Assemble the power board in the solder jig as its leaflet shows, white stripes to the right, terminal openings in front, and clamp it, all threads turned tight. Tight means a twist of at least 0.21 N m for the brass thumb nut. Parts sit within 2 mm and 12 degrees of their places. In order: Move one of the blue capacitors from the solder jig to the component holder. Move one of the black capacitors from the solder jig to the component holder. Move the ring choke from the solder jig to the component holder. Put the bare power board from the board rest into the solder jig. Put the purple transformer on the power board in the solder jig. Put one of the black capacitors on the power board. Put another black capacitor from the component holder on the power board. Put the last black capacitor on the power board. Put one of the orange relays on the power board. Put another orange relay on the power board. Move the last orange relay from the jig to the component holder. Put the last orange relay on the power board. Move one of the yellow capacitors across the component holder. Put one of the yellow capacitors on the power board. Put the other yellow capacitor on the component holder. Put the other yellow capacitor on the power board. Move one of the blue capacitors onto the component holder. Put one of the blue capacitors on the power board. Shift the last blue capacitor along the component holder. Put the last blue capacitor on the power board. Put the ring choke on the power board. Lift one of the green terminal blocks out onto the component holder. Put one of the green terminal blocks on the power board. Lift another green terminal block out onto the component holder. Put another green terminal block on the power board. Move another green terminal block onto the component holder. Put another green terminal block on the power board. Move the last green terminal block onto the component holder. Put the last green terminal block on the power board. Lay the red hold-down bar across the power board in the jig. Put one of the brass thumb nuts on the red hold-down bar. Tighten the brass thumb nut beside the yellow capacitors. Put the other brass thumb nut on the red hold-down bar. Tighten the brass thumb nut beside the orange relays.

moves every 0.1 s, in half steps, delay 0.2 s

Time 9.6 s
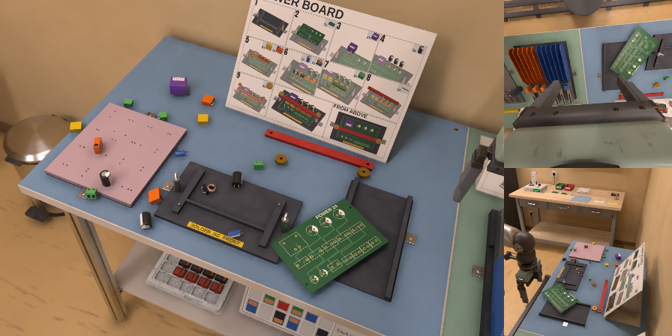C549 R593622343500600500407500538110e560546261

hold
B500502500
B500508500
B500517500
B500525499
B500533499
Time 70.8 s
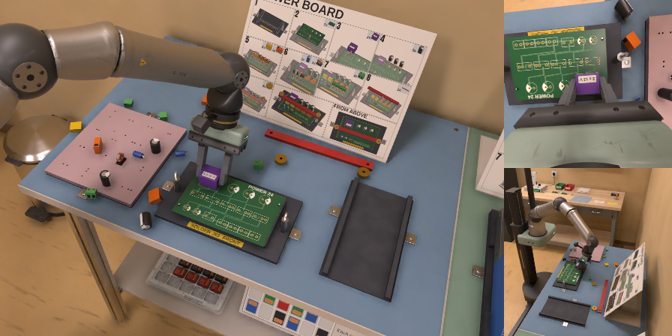C549 R486683402486593465407500537042e425593376

R500500500500500500510
R500500500500500500508
hold
hold
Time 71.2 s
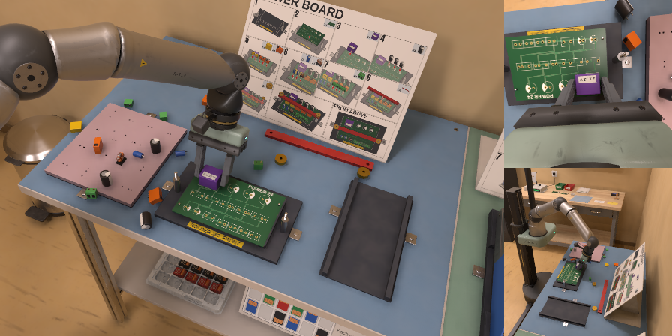C549 R486683402486593465407500537050e425593376

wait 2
R500494500
R500488500
R500478500
R500470500502504500500
R496462498508518497500
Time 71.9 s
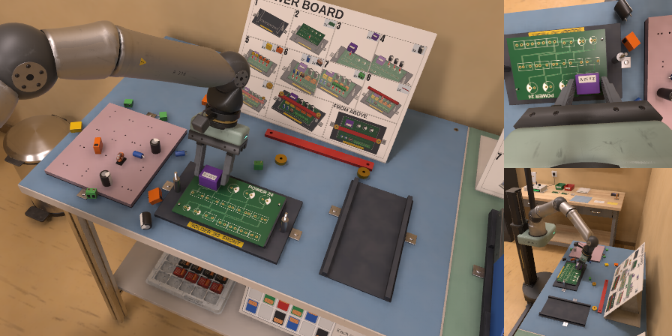C549 R486681402486593465407500537050e425592376

R492460493515534491500
R483466487519552489500
R475474482525566490485
R472480478527572494500
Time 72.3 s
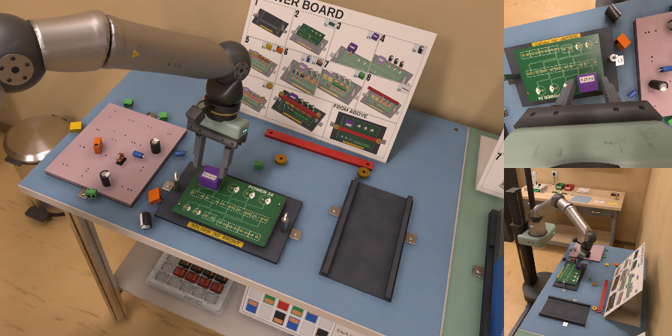C549 R486674401485595472413501550050e423586372

R468484474526574500500
R466492475526574504500
R466494473525572508500
R464496471527570516500
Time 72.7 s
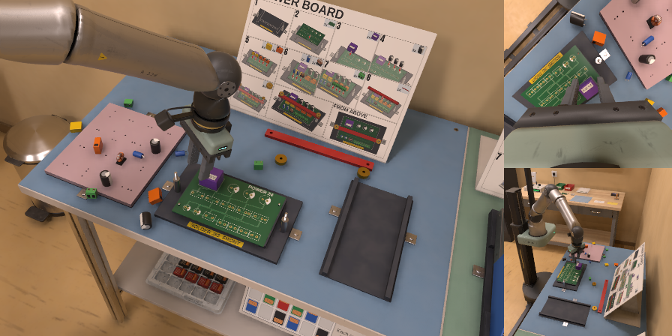C549 R478670396482598504457489590035e415569358

R464498471527570520500
R464500473524570526500
R464504473524568530500
R464508471525564536500
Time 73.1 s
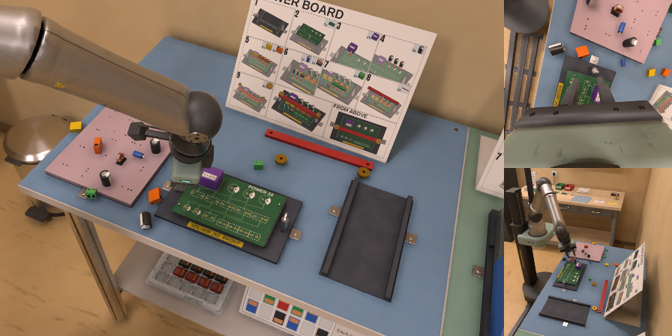C549 R471669390481593530505471595035e411563350

R464510473525560540500
R466514475525558544500e516506475
R468518476525556548500
R470524476522552552500
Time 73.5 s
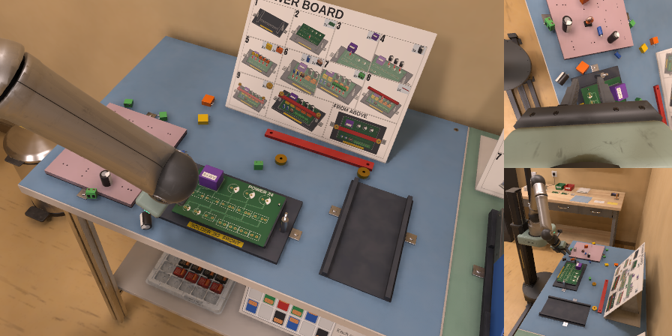C549 R463671384480580557558463573035e411561341

R473526480522546554500
R481530487521534546500
R491530491515524535500
R496522496509514521500
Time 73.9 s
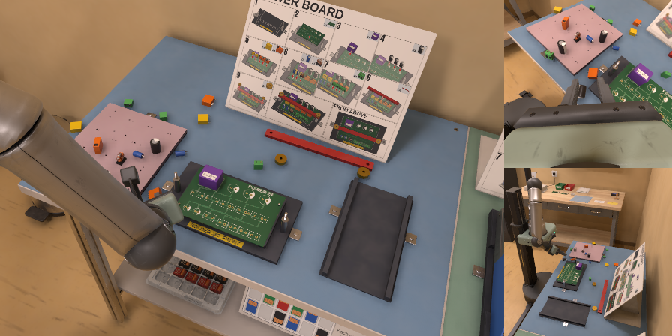C549 R456676379480557579593487533035e422567335

R498514500503506508500
R498508500
hold
hold
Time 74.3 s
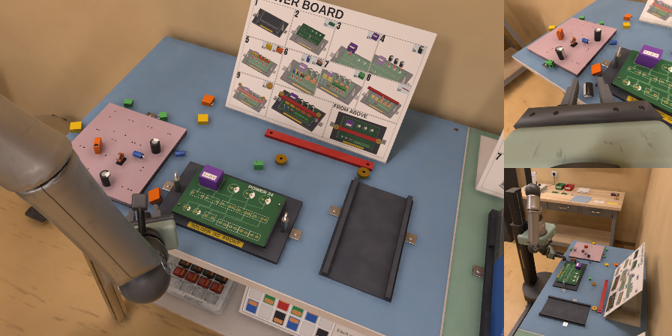C549 R455681378480550585597498524035e426571334

hold
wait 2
R500508500
R500516502500500498500
R500524502500500496500
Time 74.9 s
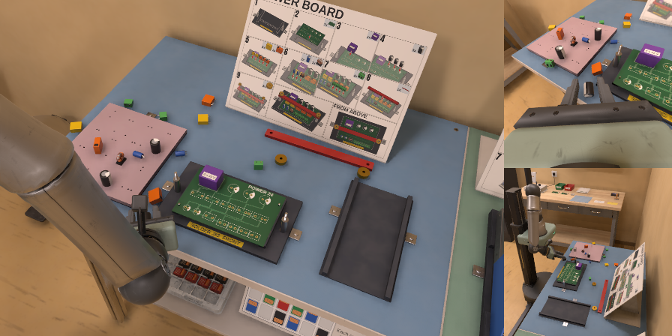C549 R455681378480550584597498524035e427571334

R498530500
R500524500
R502514500
hold
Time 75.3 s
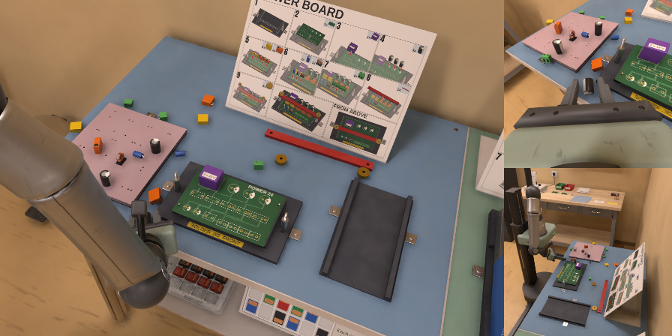C549 R455686378481550584597496524035e429574334

hold
R500500500500500500465
hold
hold
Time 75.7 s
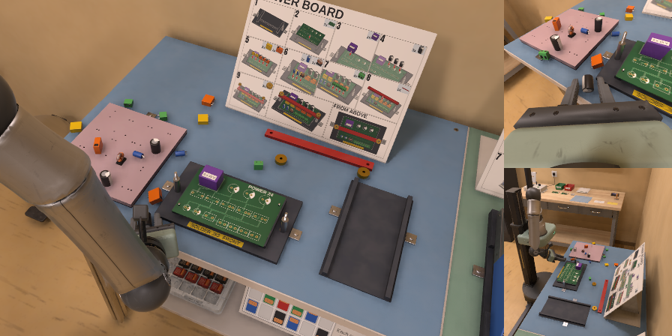C549 R455688378481550584597497524035e431575334

hold
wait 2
R500494500
R500486500500500498500
R500478500501496492500
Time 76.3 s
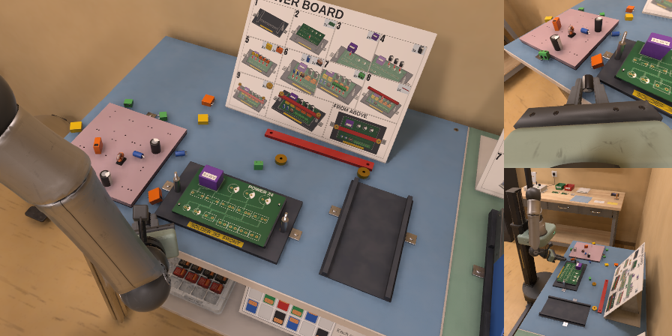C549 R455687378481550585597497524021e430575334

R504470500499490484500
R516464505501480464500
R527462510500468446500
R537466513501460436500
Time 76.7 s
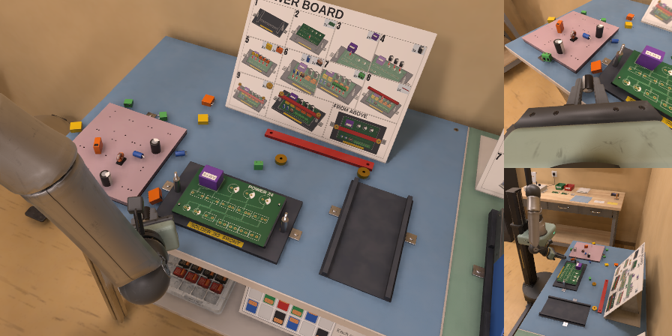C549 R457681378482553583593482532021e425570334

R543474513501456434500
R549480516499456436500
R553484516499456436500
R555488518499452438500
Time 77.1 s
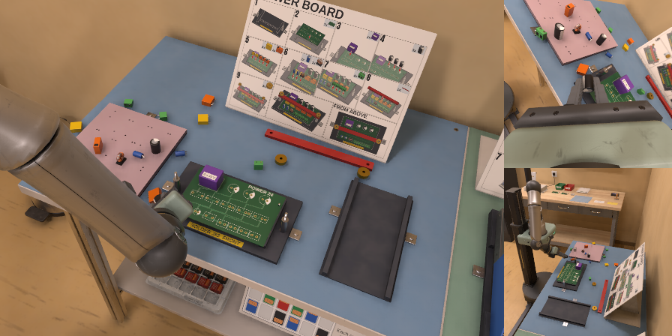C549 R466675381484561577559443557021e421566335

R555492518499450438500
R555494518496450440500
R555494516496450442500
R557498516496448442500
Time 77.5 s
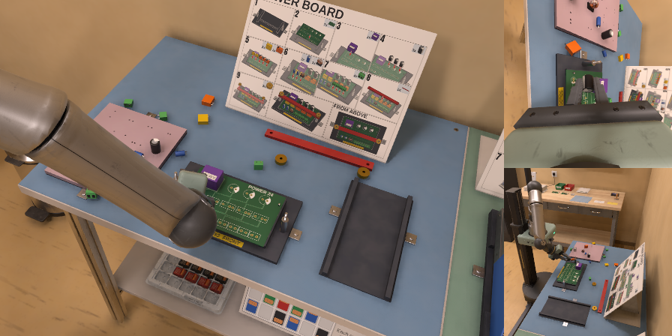C549 R478672385487570571502429570021e422568337

R557500518496446444500
R555502518494444445500
R553506518494442445500
R553508516494442447500
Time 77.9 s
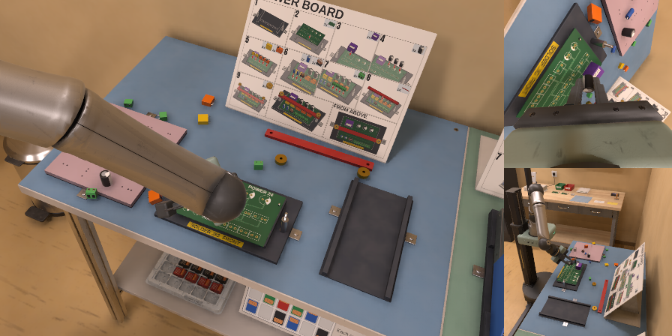C549 R491672389491577563444443561021e426572339

R551510516492442449500
R547514515492440451500
R541516513491440453500
R531520508493448461500
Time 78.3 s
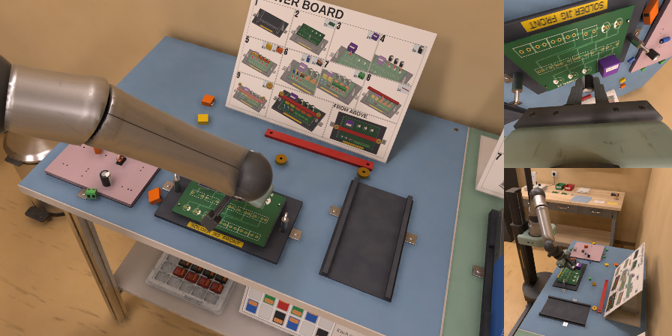C549 R502675393494583555407476527021e431578341

R520522507494456469500
R512518503495472480500
R504514500497488490500
hold
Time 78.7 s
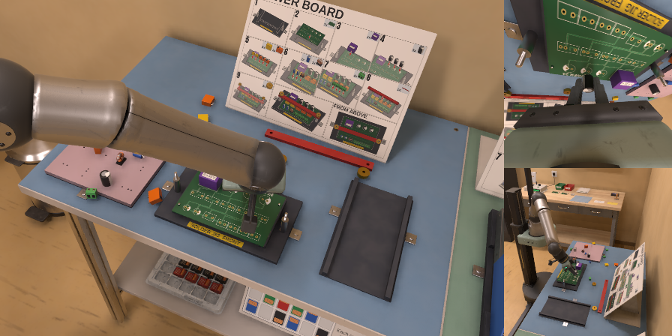C549 R507679394497587550400499495021e434582342

R500502500
hold
R500500500
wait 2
R500502500502502500500
R498504498504502500500
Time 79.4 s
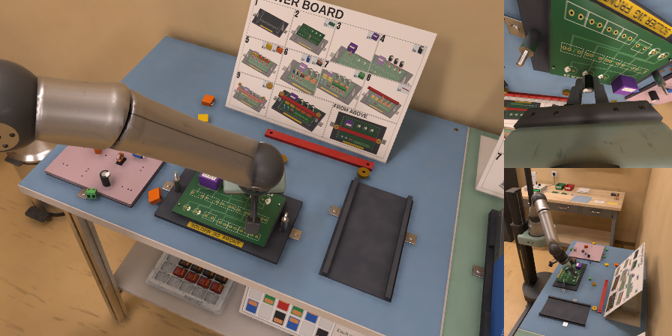C549 R507680394498587549400501494021e435582343

R498504498504502500500
hold
R500504500
R500504500
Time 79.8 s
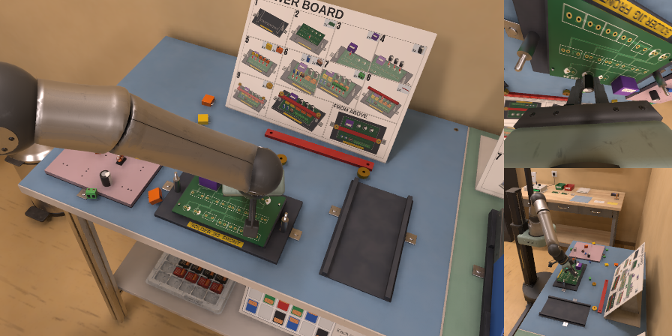C549 R507681394499586551400501495021e435582341

hold
hold
R500504500
hold
R500504500
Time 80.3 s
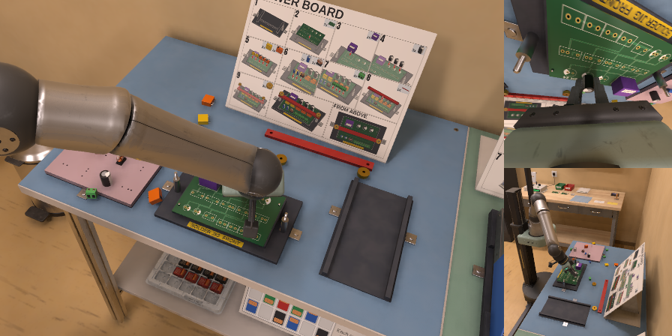C549 R507681394499586551400501495021e435582341

hold
R500502500
R500502500500500500510
hold
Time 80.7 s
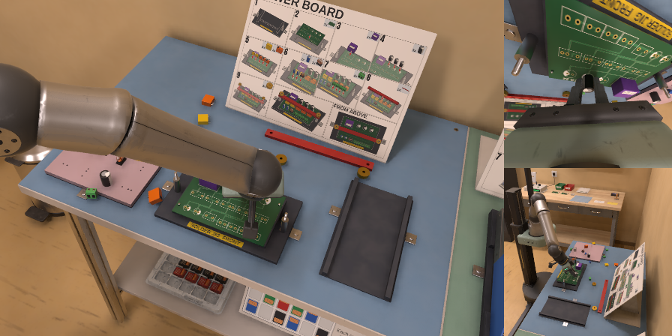C549 R507682394498586551400501495021e435582341

hold
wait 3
R500494500
R500486500
R500478500
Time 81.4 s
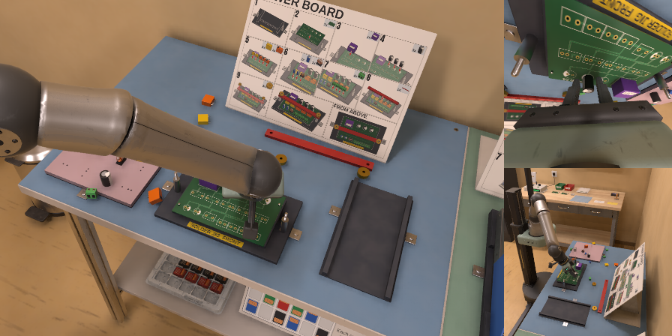C549 R507682394498586551400501495031e435583341

R498472500
R490468505494504502500
R477470514488508505500
R458478527486510505500
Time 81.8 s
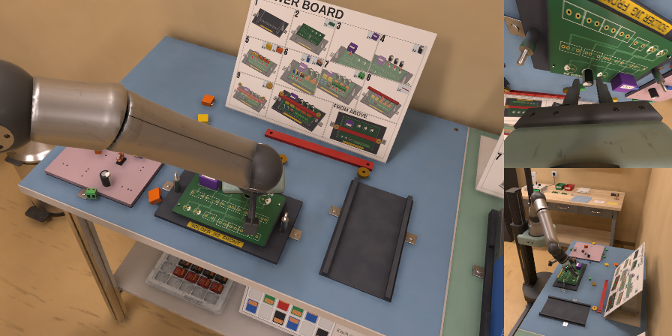C549 R507678394499586551400501496031e434580341

R442488532482512505500
R423490544477516506500
R408494553475518506504
R398498557473518506500
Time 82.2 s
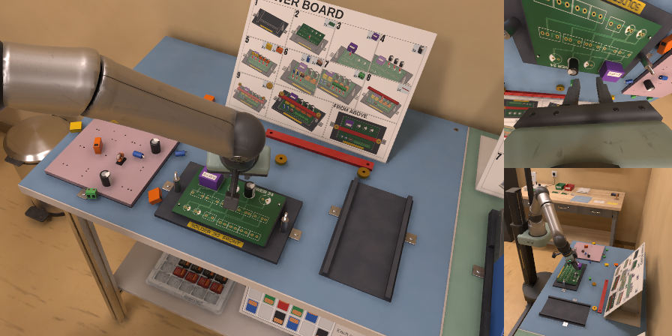C549 R498673399499591541400498503031e425574348

R395500559473518506500
R395504561474520504500e425484567
R402508555474520502500
R416512548478518502500
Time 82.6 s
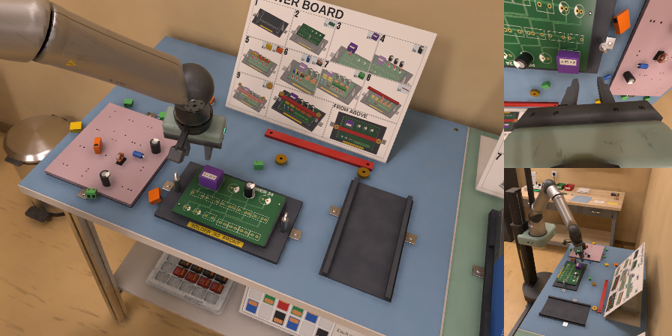C549 R473672413499598521402495520035e405566365

R435514537482516503500
R454516527484512501500
R469516518486510499500
R485516509
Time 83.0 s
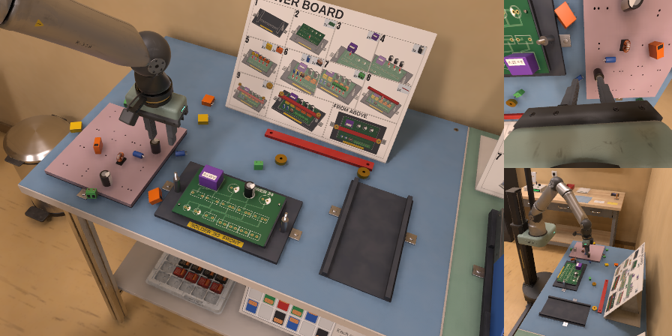C549 R456675423500600505406498534035e395567375

R494514502496502502500
hold
R500502500500500500500
hold
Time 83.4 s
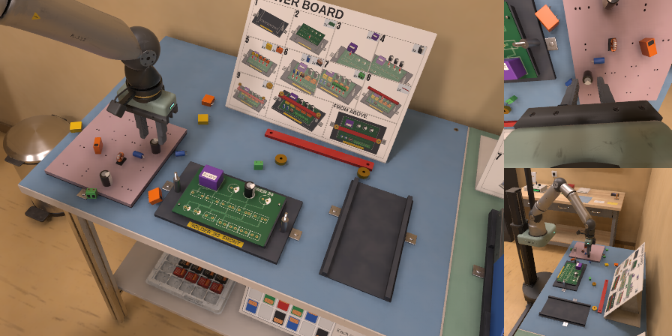C549 R453678424500600499407500537035e395569378

hold
hold
R500508502
R502518502
R502530502
